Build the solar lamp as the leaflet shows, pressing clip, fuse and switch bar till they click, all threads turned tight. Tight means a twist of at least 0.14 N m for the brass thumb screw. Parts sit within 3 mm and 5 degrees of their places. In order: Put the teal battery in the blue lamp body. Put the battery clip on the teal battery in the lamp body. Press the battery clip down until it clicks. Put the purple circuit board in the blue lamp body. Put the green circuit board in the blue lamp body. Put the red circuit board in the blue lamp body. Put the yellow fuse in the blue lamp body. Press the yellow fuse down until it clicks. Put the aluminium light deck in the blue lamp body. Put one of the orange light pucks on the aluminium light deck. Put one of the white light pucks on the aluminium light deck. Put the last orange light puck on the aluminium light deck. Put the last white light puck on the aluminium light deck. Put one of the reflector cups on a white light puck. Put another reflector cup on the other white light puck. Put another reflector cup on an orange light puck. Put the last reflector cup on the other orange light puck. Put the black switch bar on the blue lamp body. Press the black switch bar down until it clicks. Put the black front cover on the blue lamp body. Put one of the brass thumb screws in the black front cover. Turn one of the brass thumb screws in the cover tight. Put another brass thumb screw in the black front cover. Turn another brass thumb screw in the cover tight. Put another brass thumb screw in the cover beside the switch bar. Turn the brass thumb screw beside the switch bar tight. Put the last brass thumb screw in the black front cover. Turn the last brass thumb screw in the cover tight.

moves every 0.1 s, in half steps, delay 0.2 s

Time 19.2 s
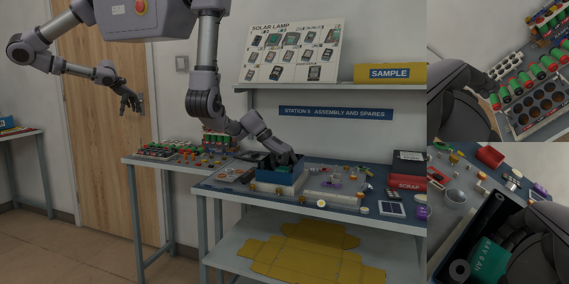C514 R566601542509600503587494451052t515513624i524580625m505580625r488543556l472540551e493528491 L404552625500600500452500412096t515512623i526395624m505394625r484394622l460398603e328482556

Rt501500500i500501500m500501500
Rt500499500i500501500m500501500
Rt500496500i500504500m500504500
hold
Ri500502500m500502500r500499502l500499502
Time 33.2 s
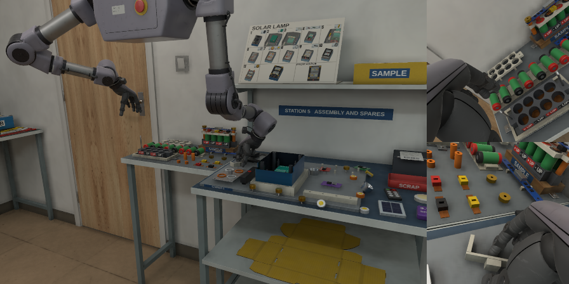C514 R530607587474596487472506596012t515526624i522564625m505542570r489540562l473538556e508529512 L404552625500600500452500412096t515512623i526395624m505394625r484394622l460398603e328482556

hold
Ri500499501
Rt500504499i500498499
Rt501507499i500495499m500500497r500500497l500500498
R498494499t500499500i500499500m500500501r500500501l500500501
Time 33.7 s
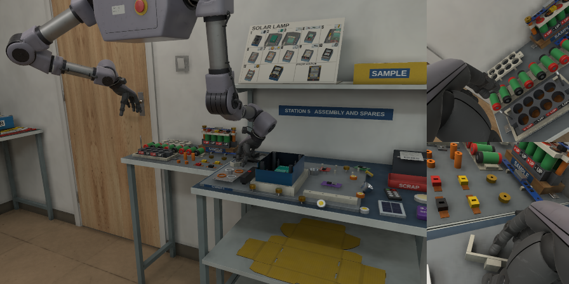C514 R530607588474596487472506596010t515529624i522565626m505544574r489540566l473538559e508529512 L404552625500600500452500412096t515512623i526395624m505394625r484394622l460398603e328482556

R500478500t500497501m500500501r500500501l500500501
R500466500t500492501i501506501
R500462500t500491500i501508500
R498468499t500489500i501511500
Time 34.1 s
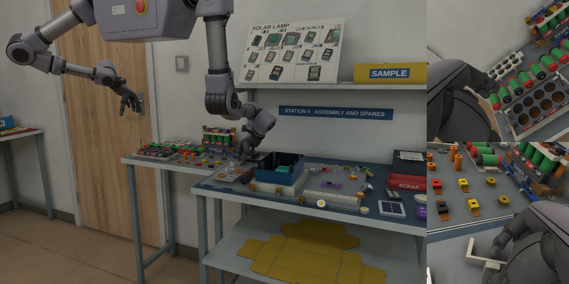C514 R530603588474596487472506596011t515529625i522565626m505544574r489540566l473538560e507529511 L404552625500600500452500412096t515512623i526395624m505394625r484394622l460398603e328482556

R500484500t500488500i501511500
Rt500488500i501511500
Rt500488500i501511500
Rt500488500i501511500
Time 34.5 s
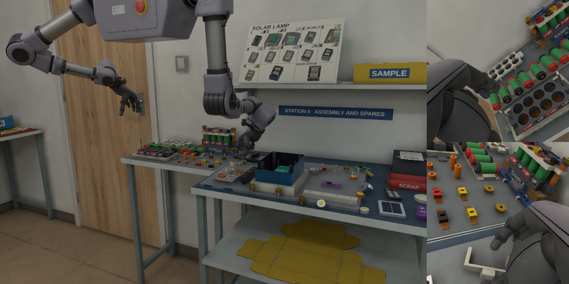C514 R530599588474596487472506596030t515515625i523578626m505544574r489540566l473538560e506530510 L404552625500600500452500412096t515512623i526395624m505394625r484394622l460398603e328482556

Rt500488500i501512500
Rt500489500i501511500
hold
B495502500
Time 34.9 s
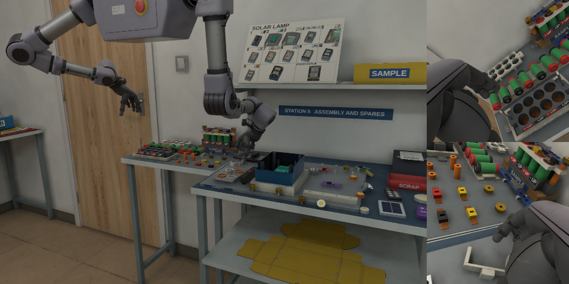C514 R530599588474596487472506596052t515501625i525592626m505544574r489540566l473538560e506530510 L404552625500600500452500412096t515512623i526395624m505394625r484394622l460398603e328482556

B484507500
R497500496 B469513500
R492502494 B457518500
B449521500
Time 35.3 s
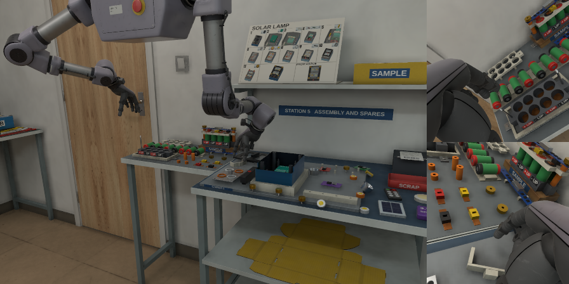C514 R526599584474596487472506596058t515497625i525596626m505544574r489540566l473538560e501530506 L399551622500600500452500412096t515512623i526395624m505394625r484394622l460398603e324482553

B448521500
B455518500
B467513500
B483507500
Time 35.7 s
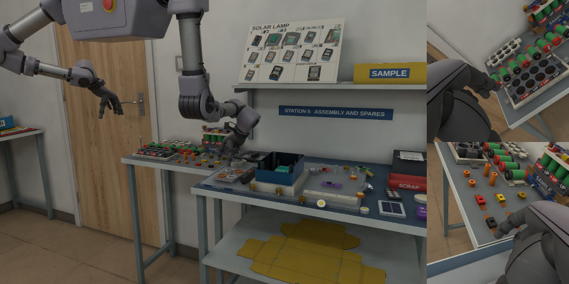C514 R507599569474596486472506596058t515497625i525596626m505544574r489540566l473538560e484530492 L382552607500600500452500412096t515512623i526395624m505394625r484394622l460398603e307482539

hold
hold
hold
hold
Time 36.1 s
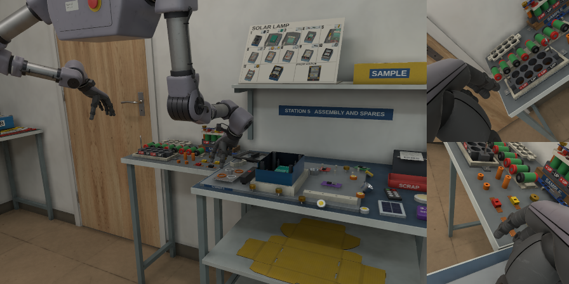C514 R505599567474596487472506596058t515497625i525596626m505544574r489540566l473538560e480530489 L379552605500600500452500412096t515512623i526395624m505394625r484394622l460398603e303482536

hold
hold
R510500507500514504500
R518500513500528509500
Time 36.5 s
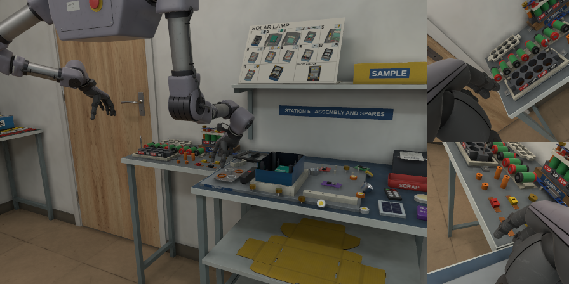C514 R505599567474596487472506596058t515497625i525596626m505544574r489540566l473538560e480530489 L379552605500600500452500412096t515512623i526395624m505394625r484394622l460398603e303482536

R525500517499536511500
R524500519499538511500
R523502518499538511500
R523502516501536512500
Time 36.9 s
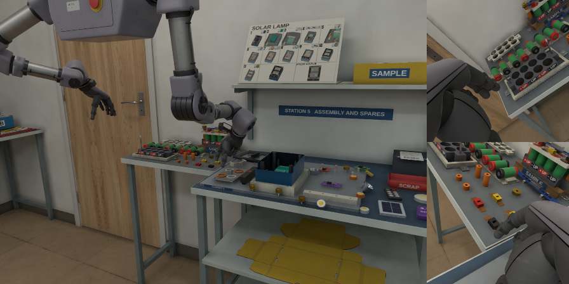C514 R508599570465593493494505600058t515497625i525596626m505544574r489540566l473538560e483530488 L379552605500600500452500412096t515512623i526395624m505394625r484394622l460398603e303482536

R523500516501536512500
R523500516501536512500
R523500518504536511500
R523502518504538511500
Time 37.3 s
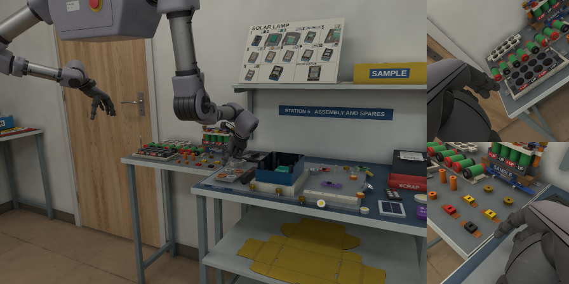C514 R513599574457590503519506598058t515497625i525596626m505544574r489540566l473538560e485529488 L379552605500600500452500412096t515512623i526395624m505394625r484394622l460398603e303482536

R522502515505538509500
R520502514505536509500
R520502514505536509500
R522500515506536510500
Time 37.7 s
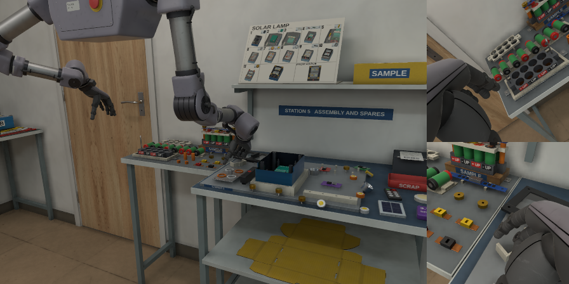C514 R517599578453586518543505590058t515497625i525596626m505544574r489540566l473538560e484530487 L378552605500600500452500412096t515512623i526395624m505394625r484394622l460398603e303482536

R522500515506536510500
R520502514507536508500
R519502516507536508500
R517502515507536508500
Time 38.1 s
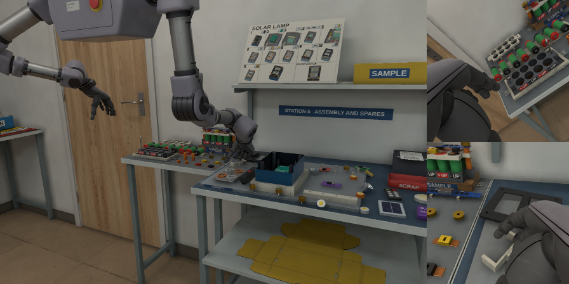C514 R522599582454582533565506576058t515497625i525596626m505544574r489540566l473538560e483530487 L379552605500600500452500412096t515512623i526395624m505394625r484394622l460398603e303482536

R519500516508536506500
R521502517508538506500
R519504516508538506500
R517502515508534506500
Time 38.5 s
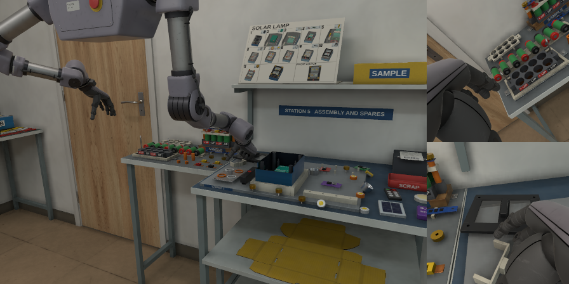C514 R526599586460577549582506557058t515497625i525596626m505544574r489540566l473538560e479530489 L379552605500600500452500412096t515512623i526395624m505394625r484394622l460398603e303482536

R511500510507522504500
hold
R502500501500502500500
hold
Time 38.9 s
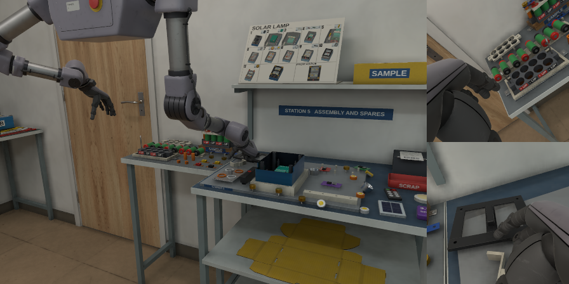C514 R529599588467574559590506543058t515497625i525596626m505544574r489540566l473538560e477529491 L378552605500600500452500412096t515512623i526395624m505394625r484394622l460398603e303482536

hold
R498522499
R498542499
R497546501
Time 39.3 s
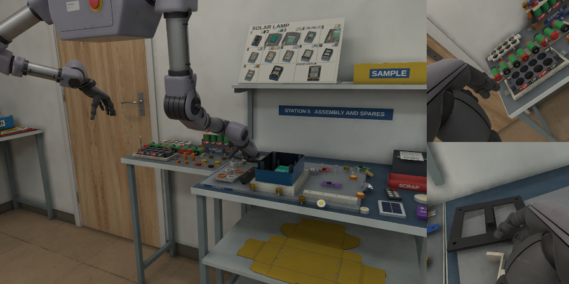C514 R529601588467574558590507543058t515497625i525596626m505544574r489540566l473538560e477529492 L379552605500600500452500412096t515512623i526395624m505394625r484394622l460398603e303482536

R500534500
R500518500
R501506498498500499500
hold
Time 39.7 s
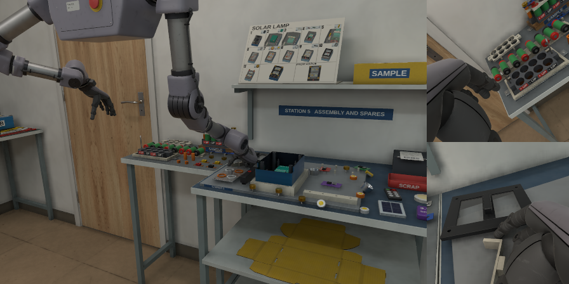C514 R528608588467574559590507543058t515497625i525596626m505544574r489540566l473538560e480529495 L379552605500600500452500412096t515512623i526395624m505394625r484394622l460398603e303482536

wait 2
Rt500501500i500498500
Rt500504500i500495500
hold
Rt500504500i500495500
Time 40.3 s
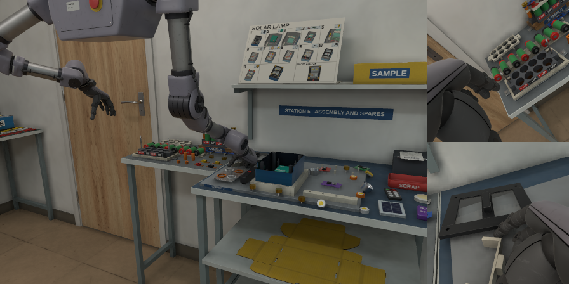C514 R528608588467574558590506543055t515498625i525594626m505544574r489540566l473538560e480529495 L378552605500600500452500412096t515512623i526395624m505394625r484394622l460398603e303482536

Rt500504500i500495500
Rt500504500i500495500
Rt500504500i500495500
Rt500504500i500495500
Rt499500500i500499500
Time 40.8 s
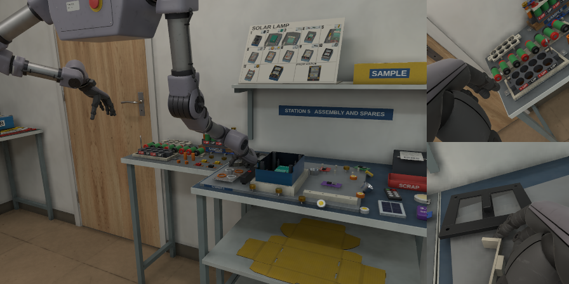C514 R528608588467574558590507543046t515504625i524587626m505544574r489540566l473538560e480529495 L378552605500600500452500412096t515512623i526395624m505394625r484394622l460398603e303482536

Rt500505500i500495500m500500499r500500499l500500499
Rt500510500i499491500m500500497r500500497l500500497
Rt500512500i499489499
Rm500500497r500500497
Rt500513500i499488499m500500497r500500497l500500498
Rt501513500m500500497l500500498
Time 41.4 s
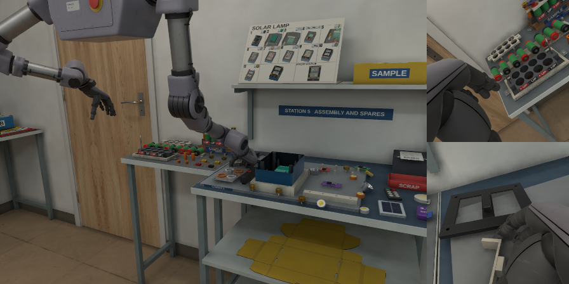C514 R528608588467574558590507543045t515504624i524584625m505544571r489540563l473538557e480529495 L378552605500600500452500412096t515512623i526395624m505394625r484394622l460398603e303482536

Rm500500497r500500497l500500498
Rm500500497r500500497l500500498
R500498500500498500500
R504480495497492496500m500500497r500501497l500501498
R509460491493486492500
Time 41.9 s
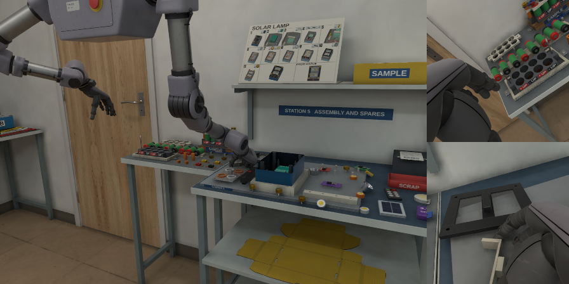C514 R528608588467574558590507543044t515505624i524584625m505544567r489540559l473538554e480529495 L378552605500600500452500412096t515512623i526395624m505394625r484394622l460398603e303482536

R514458485486478489500m500500497l500501498
R518466482483472485500m500501498r500501499
R521472479483468485500
R521474479483468485500m500501499r500501499l500501499
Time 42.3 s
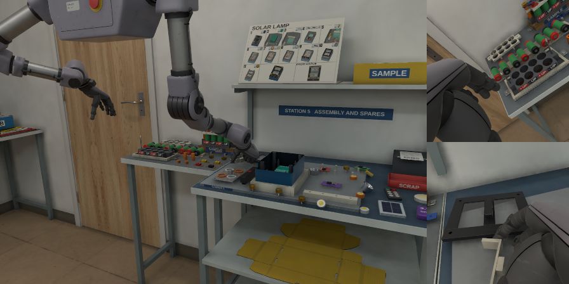C514 R530602586465580549585505553044t514505624i524584625m505544564r488541557l473539552e481529490 L378552605500600500452500412096t515512623i526395624m505394625r484394622l460398603e303482536

R519476478484468483500
R519476480485468481500
R518476477485468481500
R519474478487468480500
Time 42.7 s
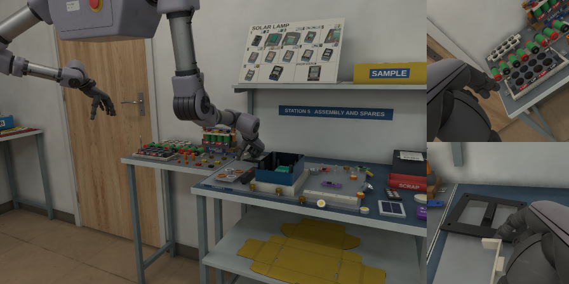C514 R534597581467589531571502570045t514505624i524584625m505545563r488543556l472540551e486529487 L379552605500600500452500412096t515512623i526395624m505394625r484394622l460398603e303482536

R518476477488468479500
R518476477488470479500
R517476479491468478500
R517476479491468478500
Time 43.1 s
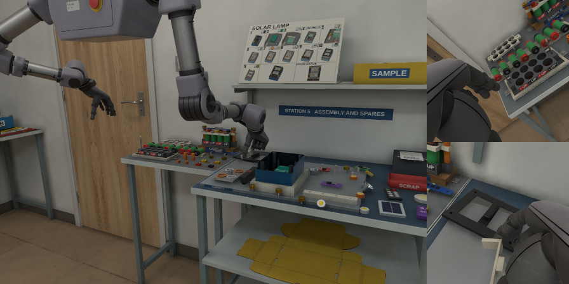C514 R539592575475596515553500585045t514505624i524584625m505545563r488543556l472540551e489529485 L379552605500600500452500412096t515512623i526395624m505394625r484394622l460398603e303482536

R516476477493470479500
R516478477494470477500
R517478475496468476500
R517478475498468477500
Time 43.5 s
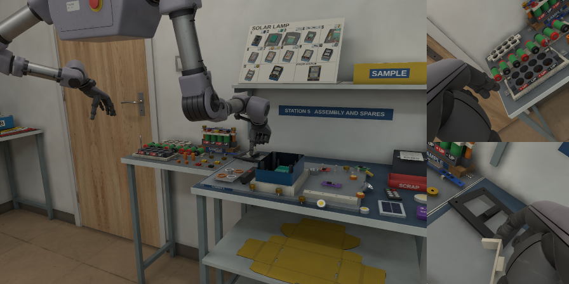C514 R543587570489599505533499594045t514505624i524584625m505545563r488543556l472540551e492529481 L379552605500600500452500412096t515512623i526395624m505394625r484394622l460398603e303482536

R517478475498468477500
R514478476498470477500t503513500l500501500
R515478474499470475500
R517478475501470476500
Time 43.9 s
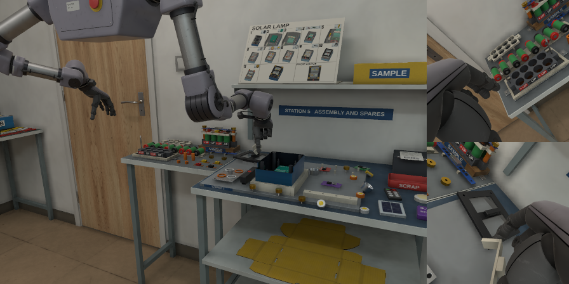C514 R547583565505600503511497599045t514505624i524584625m505545563r488543556l472540551e495528475 L379552605500600500452500412096t515512623i526395624m505394625r484394622l460398603e303482536

R518482473501468476500
R518486473502468477500
R516494472506468478500
R516498472509468478500
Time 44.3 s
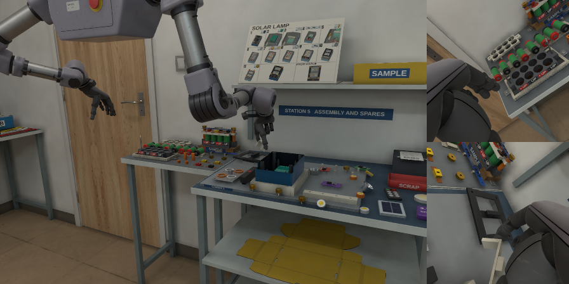C514 R551578560522597506488496599045t516505624i524584625m505545563r488543556l472540551e498526467 L379552605500600500452500412096t515512623i526395624m505394625r484394622l460398603e303482536

R517502470511468478500
R519502471511470478500
R519502471512468479500
R518502473511468481500
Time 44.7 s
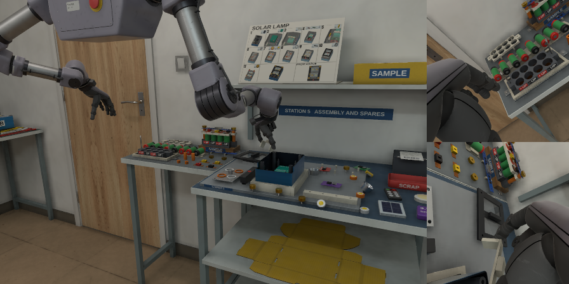C514 R554578555534592519465494593045t516505624i524584625m505545563r488543556l472541551e504521457 L378552605500600500452500412096t515512623i526395624m505394625r484394622l460398603e303482536

R519502471513468482500
R519502471514470480500
R519504469516468481500
R519506471517468484500
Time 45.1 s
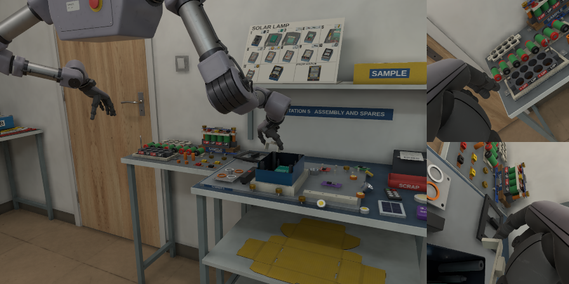C514 R559578549541584535444493582045t516505624i524584625m505545563r488543556l472541551e513514448 L379552605500600500452500412096t515512623i526395624m505394625r484394622l460398603e303482536

R522514468519468485500
R521522470518468486500
R519532476517472488500t500513500
R516542481516476490500
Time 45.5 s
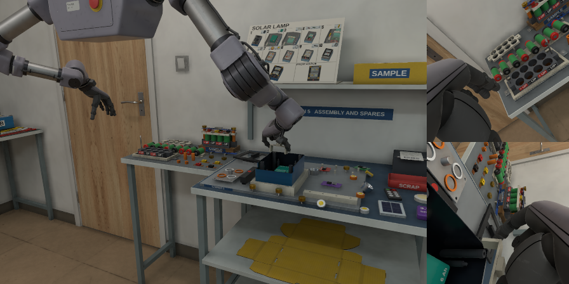C514 R563580544541574554427492567045t516505624i524584625m505545563r488543556l472541551e523506444 L379552605500600500452500412096t515512623i526395624m505394625r484394622l460398603e303482536

R507554490510486494500
R502558496
R496538503
R499514502
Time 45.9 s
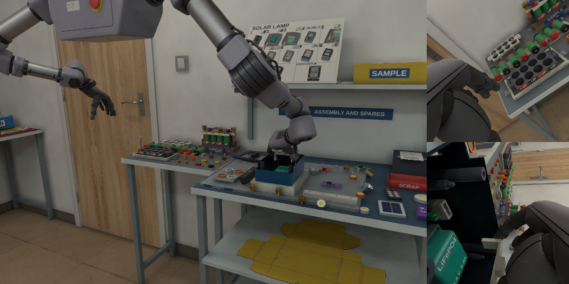C514 R565589541537566565417491556045t514505624i524584625m505545563r488543556l472541551e523510452 L379552605500600500452500412096t515512623i526395624m505394625r484394622l460398603e303482536

hold
hold
hold
R501504498499500502500t503513500
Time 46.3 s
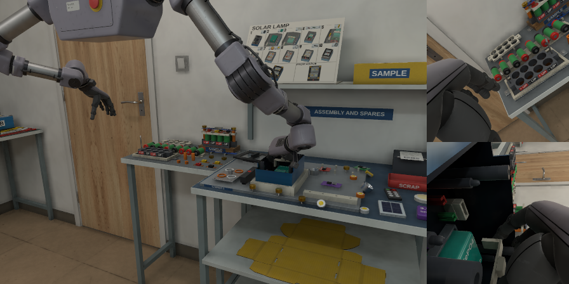C514 R565592541537566565417491556045t514505624i524584625m505545563r488543556l472541551e523511453 L379552605500600500452500412096t515512623i526395624m505394625r484394622l460398603e303482536

R503508499498500504500
R502506501498500504500
hold
R500504500
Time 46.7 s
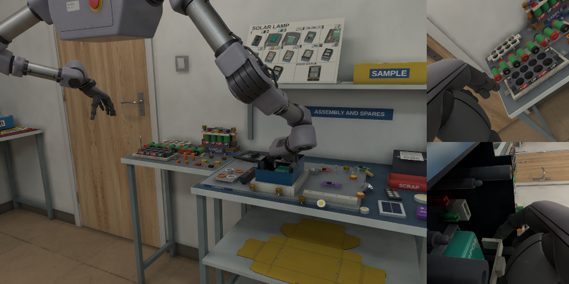C514 R566593541536567565418490556045t515505624i524584625m505545563r488543556l472541551e523512455 L378552605500600500452500412096t515512623i526395624m505394625r484394622l460398603e303482536

R500508500
R500512500
R500512500
R500512500
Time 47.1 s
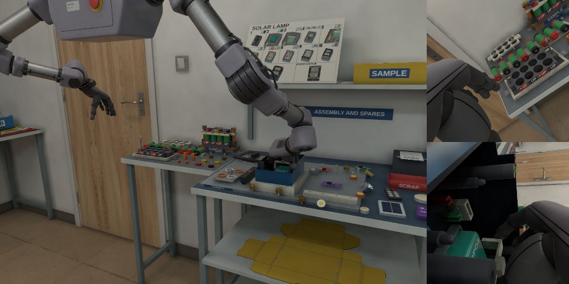C514 R566594541536567565418490556045t516505624i524584625m505545563r488543556l472541551e523512456 L378552605500600500452500412096t515512623i526395624m505394625r484394622l460398603e303482536

R500510500
R500510500
R500512500
R500512500
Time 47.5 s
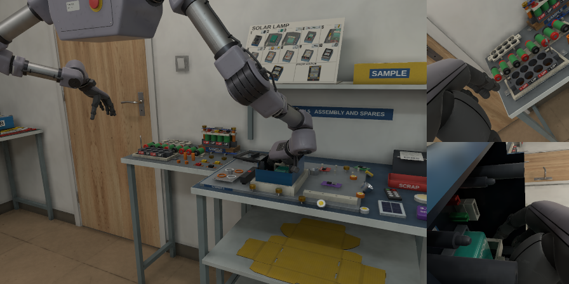C514 R566597541536567565418490556045t516505624i524584625m505545563r488543556l472541551e522513458 L378552605500600500452500412096t515512623i526395624m505394625r484394622l460398603e303482536

R500512500
R500510500
R500510500
hold
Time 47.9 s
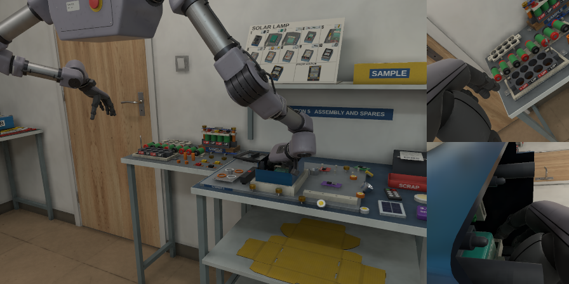C514 R566599541536567565418490556045t515505624i524584625m505545563r488543556l472541551e522514460 L379552605500600500452500412096t515512623i526395624m505394625r484394622l460398603e303482536

R500498500
hold
R500500500
hold
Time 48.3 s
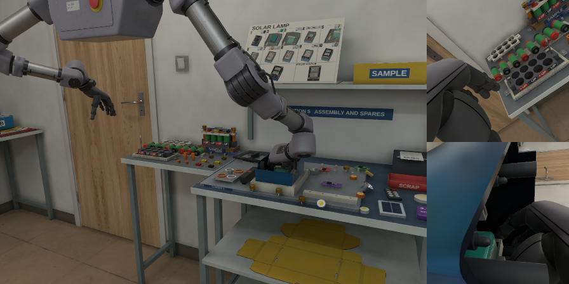C514 R566599541536567565418490556045t515505624i524584625m505545563r488543556l472541551e522514460 L378552605500600500452500412096t515512623i526395624m505394625r484394622l460398603e303482536

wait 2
Rt501507500i499493500
Rt500501500i500499500
Rt500499500i500501500
hold
Rt500499500i500501500
Ri500501500
Rt500497500i500503500
hold
Ri500503500m500499502r500499502l500499501
Ri500503500m500499505r500499505l500499504
Rt501501500i500502500m500498507r500499505l500499504
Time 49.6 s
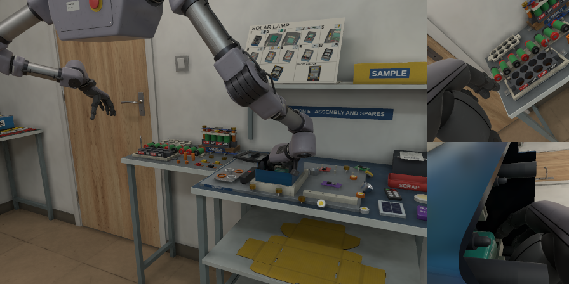C514 R566599541536568565418490556051t514500624i524589625m505545563r488542556l472540551e522514460 L378552605500600500452500412096t515512623i526395624m505394625r484394622l460398603e303482536

Rm500499507r500499505l500499505
Rm500500506r500499505l500499504
Rm500501504r500499505l500499504
Rl500499502
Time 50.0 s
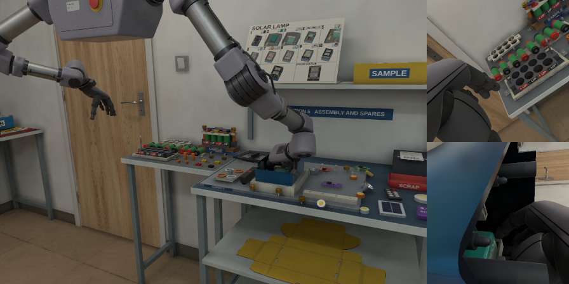C514 R566599541536568565418490556050t515501624i525591625m505543571r489541562l473539557e522514460 L378552605500600500452500412096t515512623i526395624m505394625r484394622l460398603e303482536

R500496500l500499501
R501486498m500500501
R501478498
R500474500
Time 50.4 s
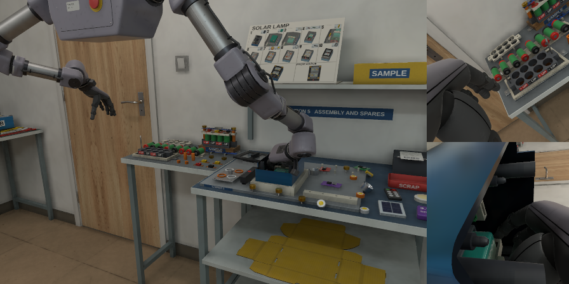C514 R566598541536568565418490556051t515502624i525591625m505544574r489540566l473538559e522514459 L378552605500600500452500412096t515512623i526395624m505394625r484394622l460398603e303482536

R499472502
R500472500
R501472498
R500474500
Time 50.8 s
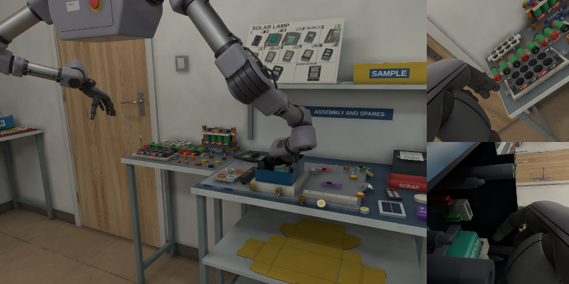C514 R566592541536568564418490556051t515502624i525591625m505544574r489540566l473538559e523511454 L378552605500600500452500412096t515512623i526395624m505394625r484394622l460398603e303482536

R500478500
R500488500
R502494501496500505500t500503500i500496500
R501498503485504513500t500506500i499493500
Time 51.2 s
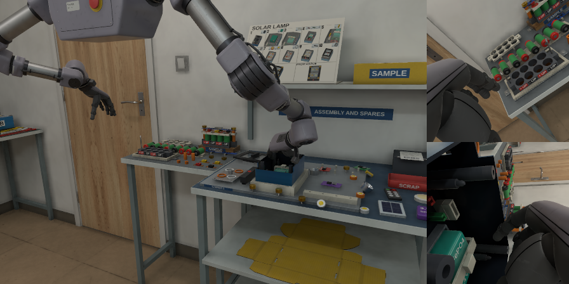C514 R566588541536568565418490556051t515502624i525591625m505544574r489540566l473538559e524509451 L379552605500600500452500412096t515512623i526395624m505394625r484394622l460398603e303482536

R504496506474506521500t500510500i499490500
R504496506471508524500t500511500i499489500
R505496504468508524500t500511500i499489500
R505496504468508524500t500510500i499489500
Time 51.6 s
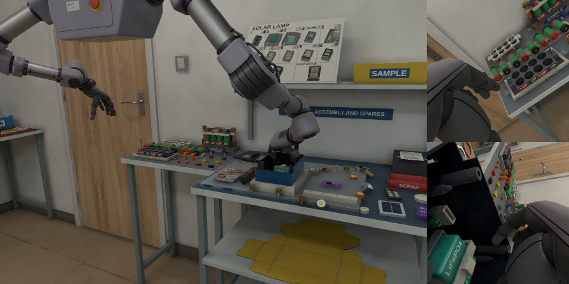C514 R566588541529580552421489560037t515510624i524581625m505544574r489540566l473538559e525510453 L378552605500600500452500412096t515512623i526395624m505394625r484394622l460398603e303482536

R504496506468508524500t500508500i499489500
R505498507468508524500t500507500i499489500
R504498506468508524500t500508500i499489500
R505498507468508524500t500510500i500495500
